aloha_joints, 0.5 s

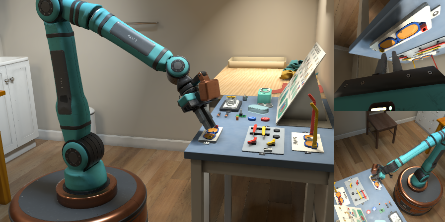R joints -19 -10 130 -37 27 52, 617 130 48, 65 -6 -76, 9 100 -1, 16. Camera 1307 -836 432, -65 71 -27, 74 67 -3
[-0.337, -0.183, 2.274, -0.643, 0.473, 0.914, 0.14]

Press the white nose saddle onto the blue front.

[-0.224, -0.060, 2.149, -0.162, 0.346, 0.215, 0.20]
